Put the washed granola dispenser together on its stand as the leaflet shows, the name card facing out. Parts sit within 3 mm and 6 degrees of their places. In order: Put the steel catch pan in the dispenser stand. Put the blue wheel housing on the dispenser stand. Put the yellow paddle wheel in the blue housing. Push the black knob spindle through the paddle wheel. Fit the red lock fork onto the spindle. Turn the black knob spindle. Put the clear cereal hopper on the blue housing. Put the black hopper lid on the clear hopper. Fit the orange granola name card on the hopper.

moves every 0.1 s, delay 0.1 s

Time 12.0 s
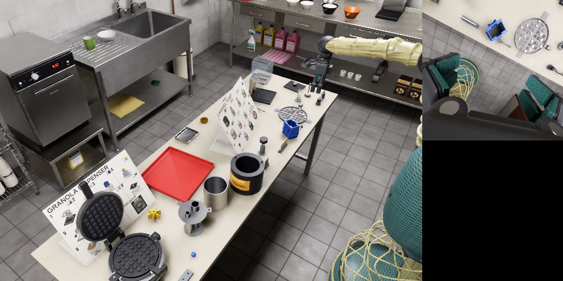C540 R640718623500600501541499591112e707634527

hold
R500498500
R500493500e500493500
R500487500e500486500
R500481499e500481500
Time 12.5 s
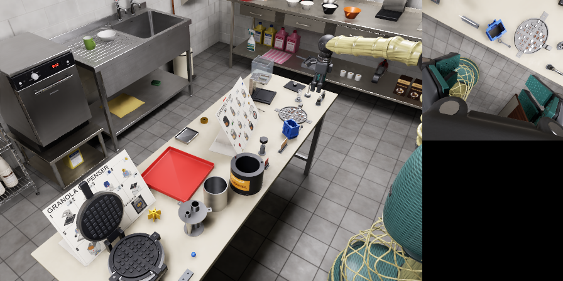C540 R640716624500600501541500591112e707633527

R500476499e501480499
R500474500e501479499
R500476500e501479500
R500480499e500479500
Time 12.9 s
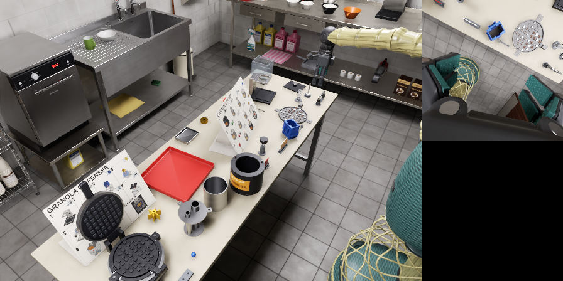C540 R640706623500600501542499591112e707624527

R500479499e500479500
R500478500e500479500
R500478500e500479500
R500480500e500479500
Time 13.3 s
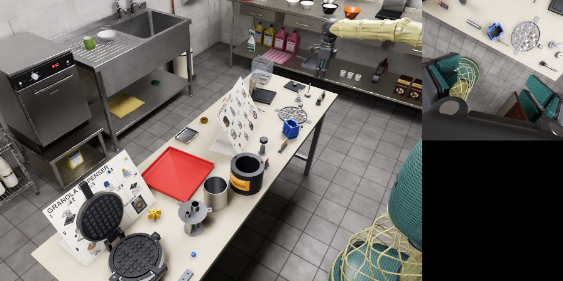C540 R640698623500600501541499591112e707615527

R500480500e500479500
R500480499e500479500
R500479499e500479500
R500479500e500479500
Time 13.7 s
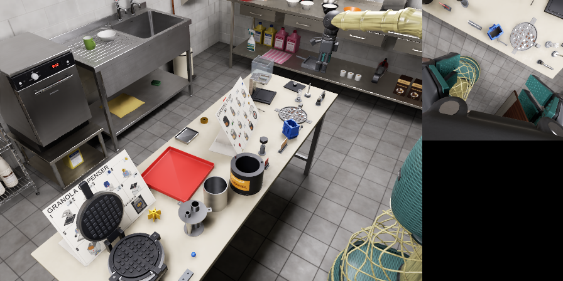C540 R640688623500600501541500591112e707606527

R500480500e500479500
R500483500e499480500
R500489499e498484500
R500495499
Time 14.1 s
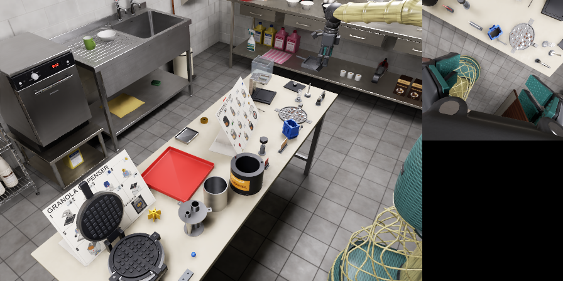C540 R640680623500600501541500591112e707597527

hold
hold
hold
hold
R500499500
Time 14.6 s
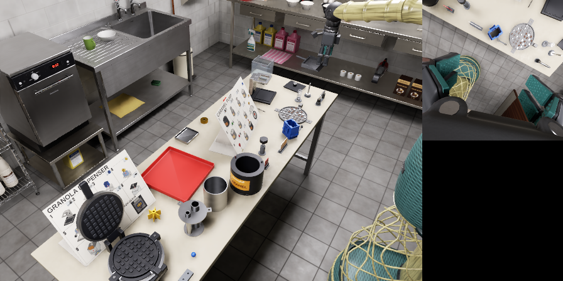C540 R640680623500600501541500591112e707595527

Re507496506
Re513493511
hold
hold
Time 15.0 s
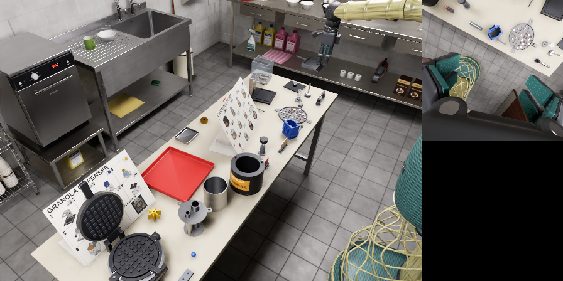C540 R640679623500600501541500591112e709593529

hold
hold
hold
hold
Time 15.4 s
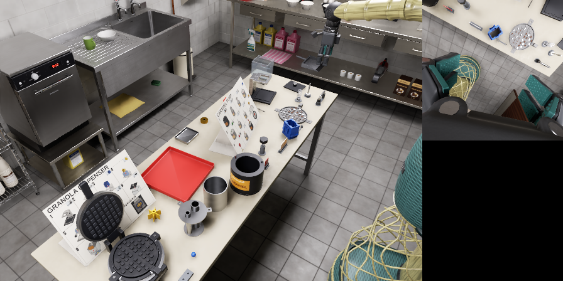C540 R640679623500600501541499591112e710593530

B502500503
B508500512
B517500525
R496501499 B525501538
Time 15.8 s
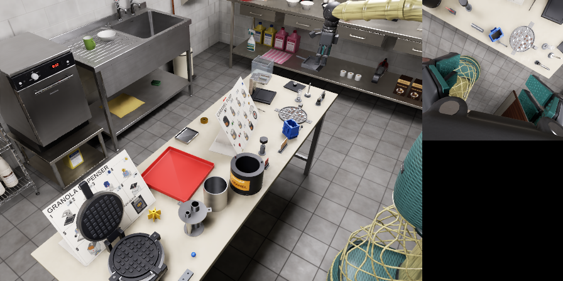C540 R635679622499600501539500592112e708593530

B533502550
R497500498 B540502558
B545503565
R499500499 B548503572
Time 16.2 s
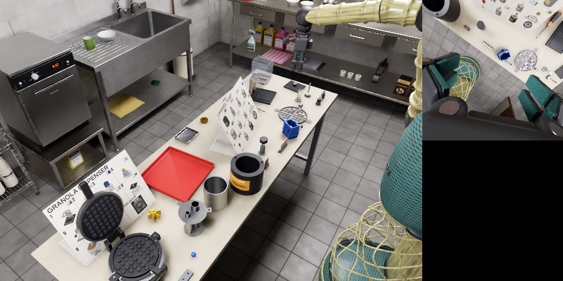C540 R599679606500600500524500597112e688593528

B550503573
R500499498 B551504575
B549503573
B546503566
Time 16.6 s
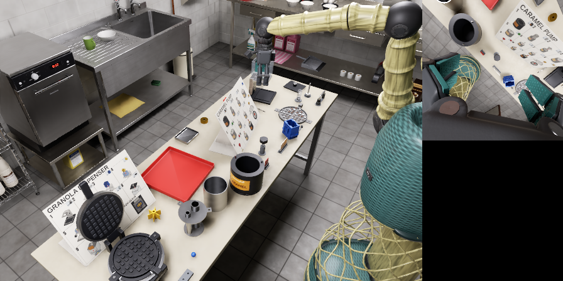C540 R552680575500600500501500600112e658593519

B541503560
B535502551
R502499500 B528501538
B519501527
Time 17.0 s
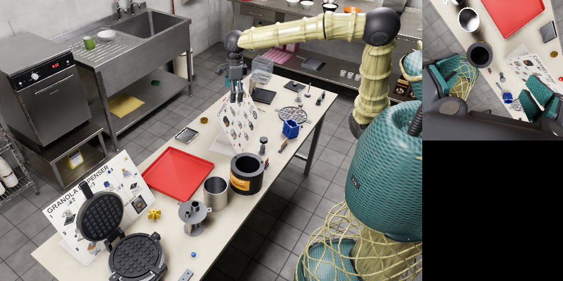C540 R523680545500600501485499599112e635593507

R503499503 B510501515
R504498503
hold
hold
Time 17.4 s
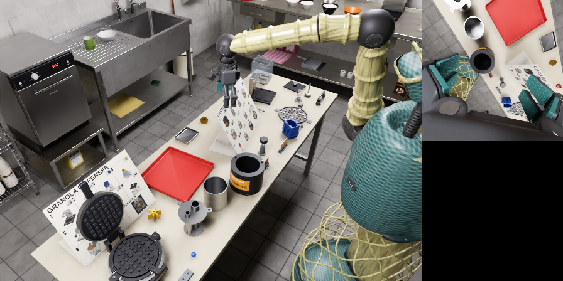C540 R517679539500600501481499598112e628593503

hold
hold
hold
hold
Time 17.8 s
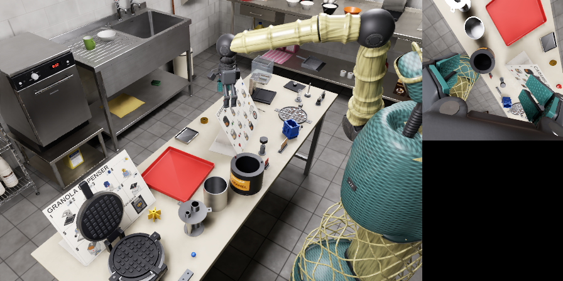C540 R517679539500600500481500598112e628593503

hold
hold
R497501506500501500500
R493502514501503500500
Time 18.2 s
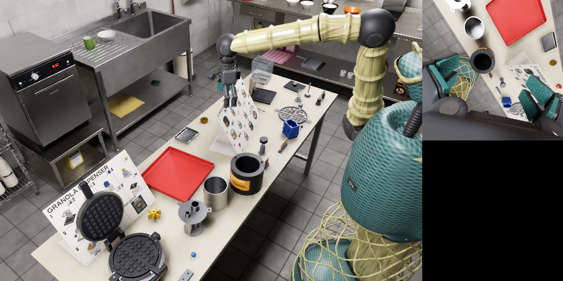C540 R517679539500600500481499598112e629593503

R486506526502507499500
R481511535503511498460
R476518543505517497460
R473523548507522497460e450523499
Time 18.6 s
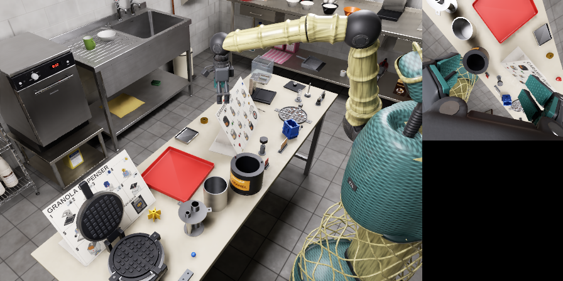C540 R511683551502600504494497600106e620595506

R472528549509525497460e445529495
R473531546510527498460
R475534543512529499472
R477537540513529500500
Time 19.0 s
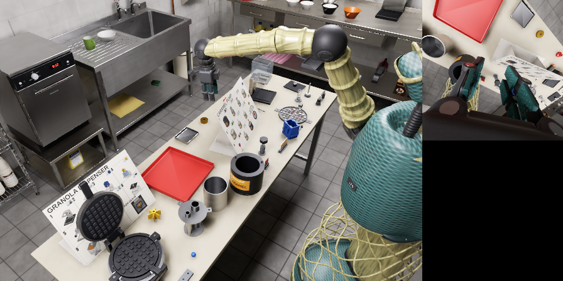C540 R499695572510599514531484594031e597606506

R478539535513529501500
R479540532513529501500
R481541530514528502500
R482542528515527503500e458552488
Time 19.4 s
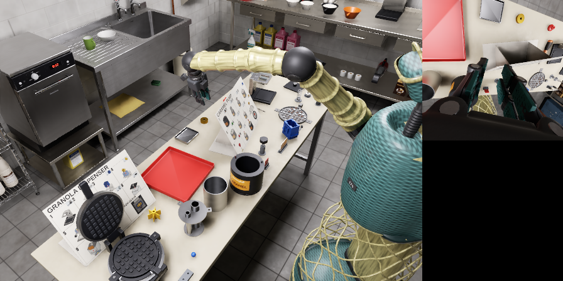C540 R490711587518595525567469567030e576624504

R483543525516527504500
R484545522516527505500
R485547521517527506500
R485548521517526507500
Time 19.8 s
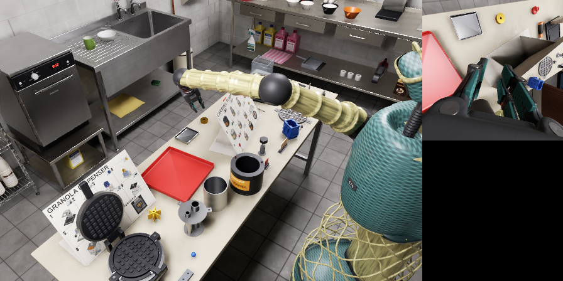C540 R483728597525590536587463532030e558647501

R485551519517525507500
R486553518518525508500e474567499
R486556517518524509500e478569500
R487558515518523509500e481569505
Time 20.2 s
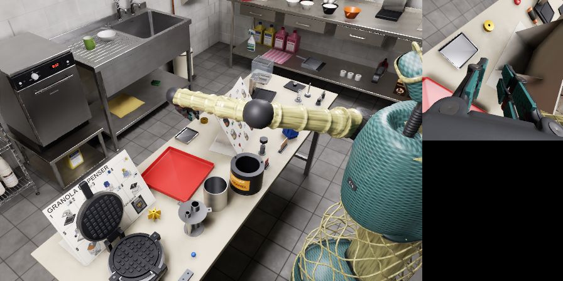C540 R476749605532582547595470488030e546673501

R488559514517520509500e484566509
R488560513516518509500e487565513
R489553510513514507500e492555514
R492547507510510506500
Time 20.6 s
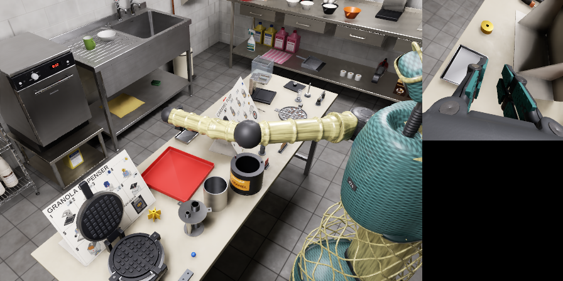C540 R470777612539573556587491451030e538702506

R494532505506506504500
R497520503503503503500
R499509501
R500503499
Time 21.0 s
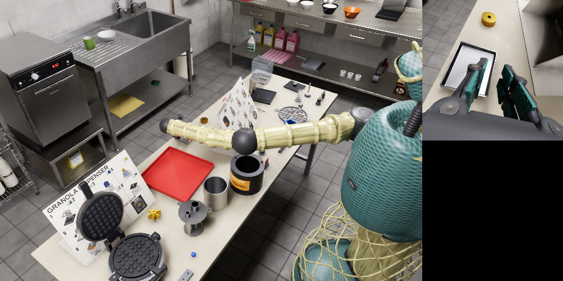C540 R467790614540571558583500444030e537716511

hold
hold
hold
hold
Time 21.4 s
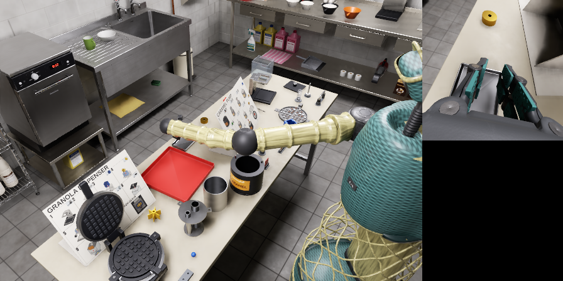C540 R467790614539571558583500444030e537717511

hold
R500499495
R499498489500499500500
R497497481
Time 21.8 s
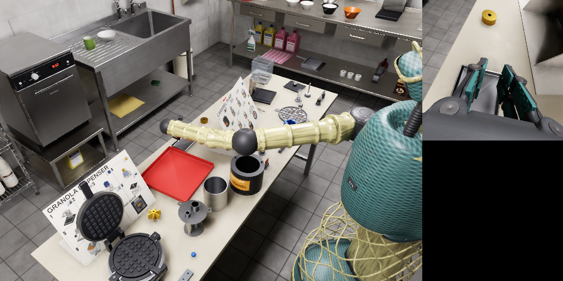C540 R467790613539571558583500444030e537717510

R496497477500498500500
R496497476
R496497476500498500500
R497497481e503501486
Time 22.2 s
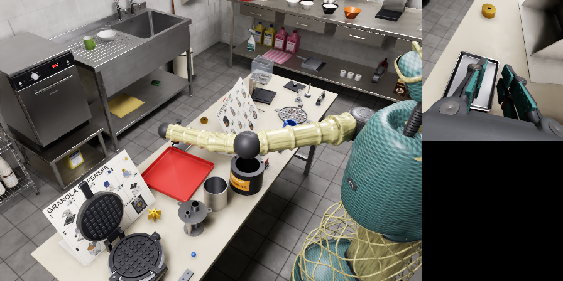C540 R465789603538571559584500446030e538715504

R498497485
R499498493
hold
hold
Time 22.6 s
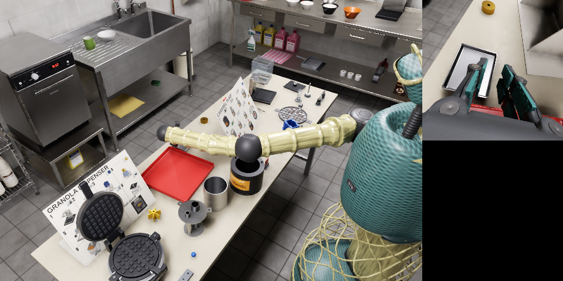C540 R464788598537571560585500447030e539715500

hold
R501502497
R501505495
R501510494
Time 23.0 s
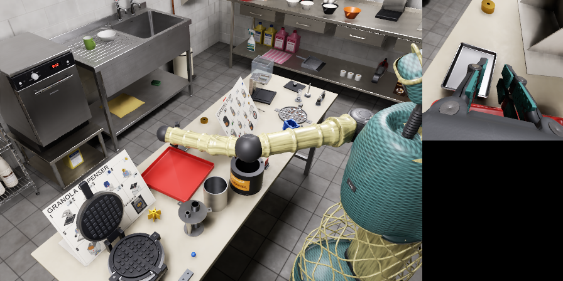C540 R464789598537571560585500447030e539715500

R501514494
R501516496
R501515497
R501511499
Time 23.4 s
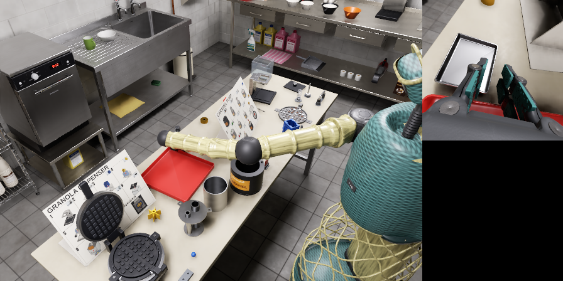C540 R465795596537571560585500447030e540718499

R501507499
hold
hold
R500502500500500499470
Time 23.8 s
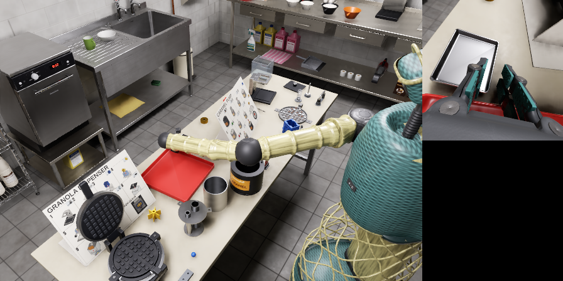C540 R465797596537571560585500447030e540720499

hold
hold
hold
hold
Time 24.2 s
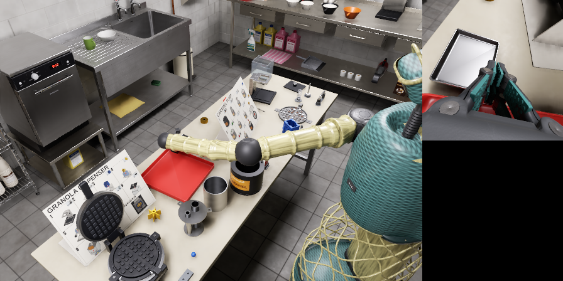C540 R465798596538571560585500447002e540720499

hold
Re500497501
Re498485505
Re497476510
R500500499
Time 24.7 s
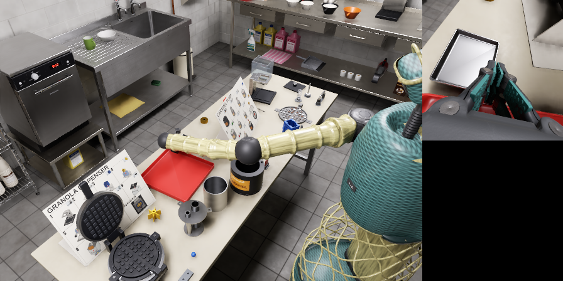C540 R465798596538571560585500447002e539719500

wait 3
Re494454524
Re495453525
hold
Re494451526
Re494450527
R500498499
R500495499
R500489500
R500481499500499501500
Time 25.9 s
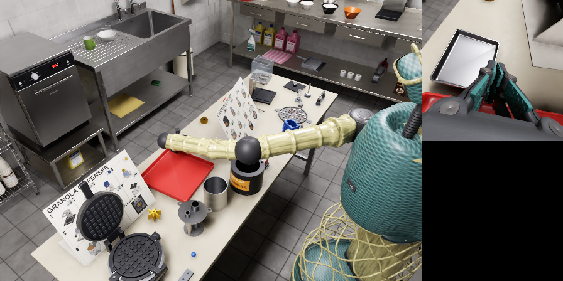C540 R465797595538571560585499447002e539718500

R500472497500498501500
R501461495500497501500e501422517
R502453493500494500500e506371555
R501440488498490501500e516360567
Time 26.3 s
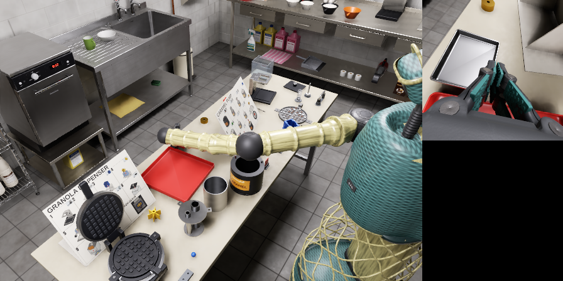C540 R465787595536571561586500449002e540706499

R498428480497486502500
R497418473496482503500
R501418473497482502500
R506432479499485501500e534441488
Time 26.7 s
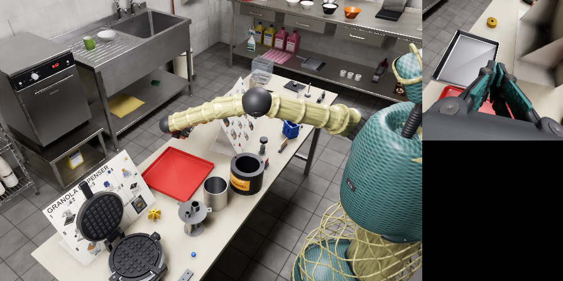C540 R466764591525573564593500463002e548662512

R504443485500487500500e533449493
R502443485499487500500e533453493
R504444484500489500500e532461492
R506450484501492501500
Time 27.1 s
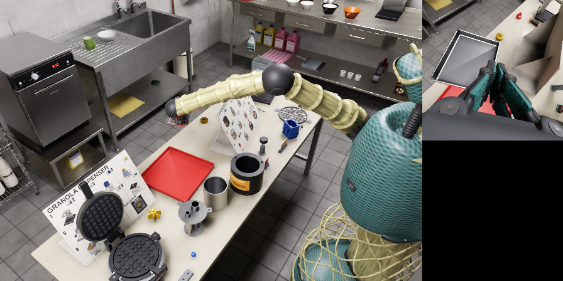C540 R468740584512574566598500482002e563638508

R503462488500494501500
R501476493500496500500
R500488497
R500495498
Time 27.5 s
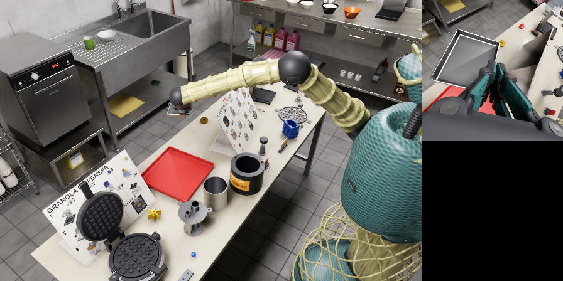C540 R470720578503574567600501494002e573628506

hold
hold
hold
B500500497
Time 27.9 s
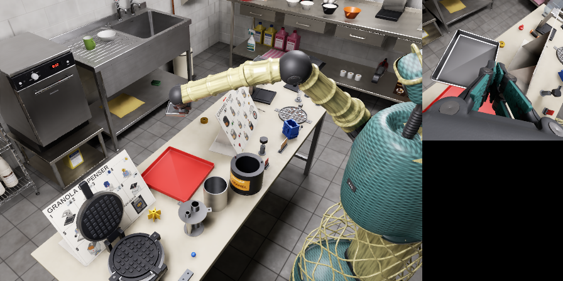C540 R470718577503574567600501495002e573628505

B500500490
B500500479
R501499502 B500500467
B500500456
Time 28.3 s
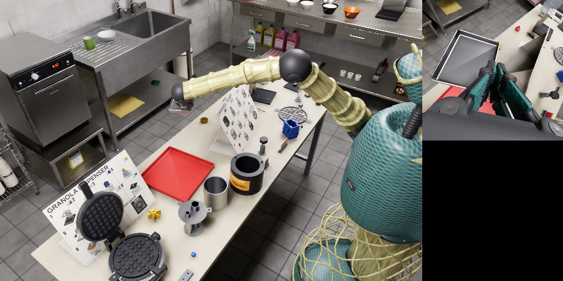C540 R474718587506574567600501491002e574628509

R502499502 B500500447
B501500439
B501500433
R501499500 B501500426
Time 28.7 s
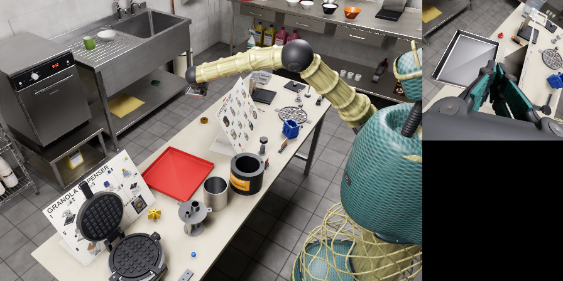C540 R494718622517574565597501474002e579628527

R502499501 B501500422
B501500421
B501500422
B501500424
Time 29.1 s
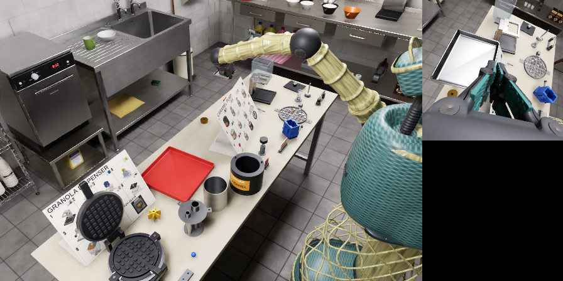C540 R527718660530574560589501455002e592627552

B501500426
B501500431
B502500439
B502501446
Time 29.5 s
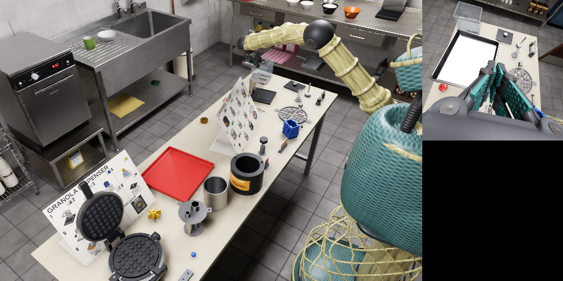C540 R575718695543574551576501435002e610627573

R497499498 B501501455
B501501466
B501501478
R497499498 B501501489
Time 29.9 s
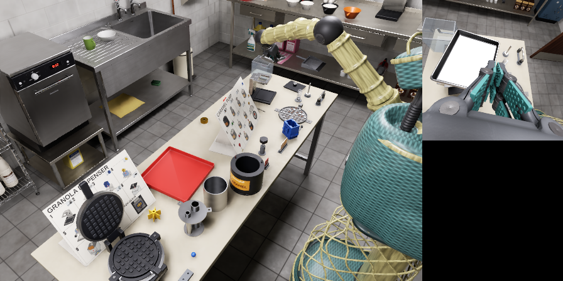C540 R601718708549574546567501426002e622628583

R496499498
hold
hold
hold
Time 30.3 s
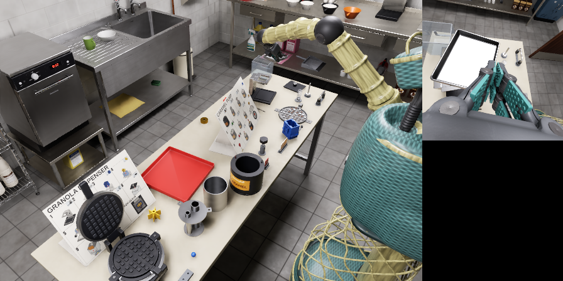C540 R602718709550574545566501425002e624628585

R503505495 B500500500
R507512490500499500500
R512521483501497500500
R517530476501495500500
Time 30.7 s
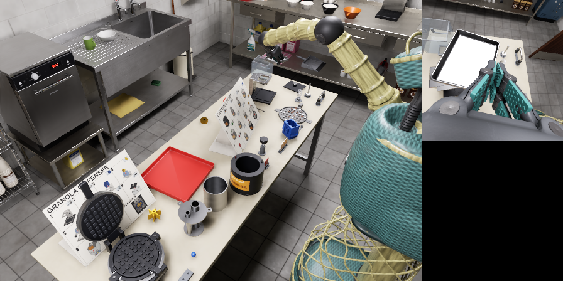C540 R605722706549574546567501426002e623627583

R521541471500493499500
R522548469500492499500e491501480
R521554470501491500500e486508482
R518556474501490500500e479516484
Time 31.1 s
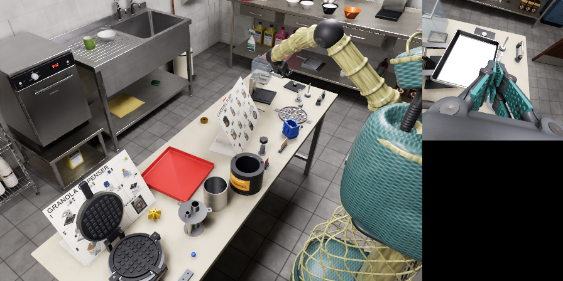C540 R614741694544573552575501434002e620627574

R511557482501490499500e473526490
R502558491501490499500e469536496
R490554505501490499500
R480545518501490499500
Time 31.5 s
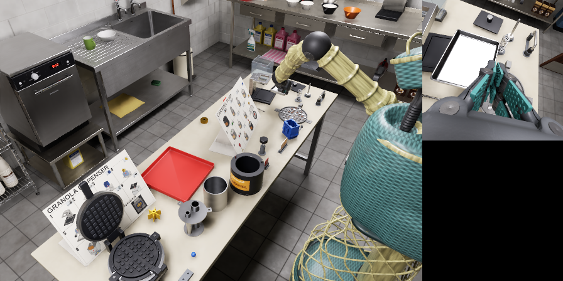C540 R617766688537572559584501446002e609638570

R474534529501492499500
R472524536502494499500
R477514538502495500500
R485508535
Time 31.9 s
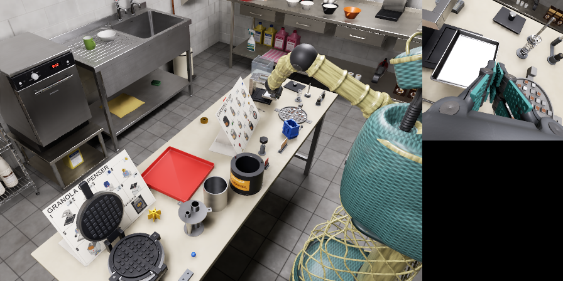C540 R606780701532570564590500456002e600655578

R495503528501498501500
R501502521e506505520
R502501514e505502514
R503500509e502503508
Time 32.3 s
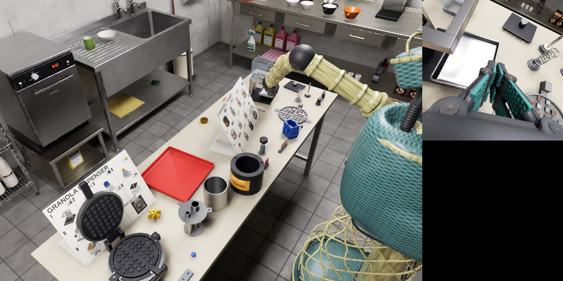C540 R604782713530570565591500458002e602660588

hold
R500498501
hold
hold
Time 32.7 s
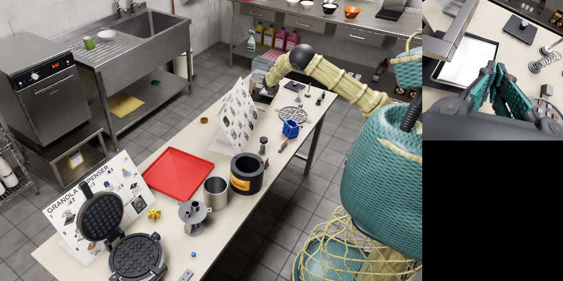C540 R604783714530570565591501458002e602661590

hold
R499501501
R498503502501500500500
R497504502
R497503502502500500500
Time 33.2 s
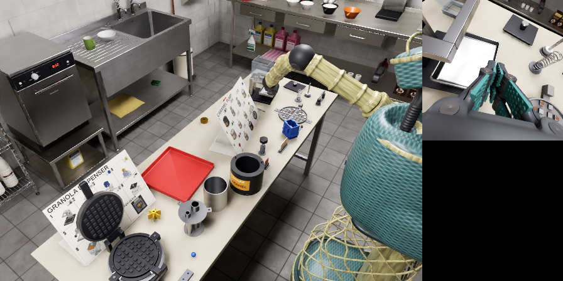C540 R604783715530570565591501458002e602662591

R497502502
R497503502501500501500
R497503503501501501500
R498503503
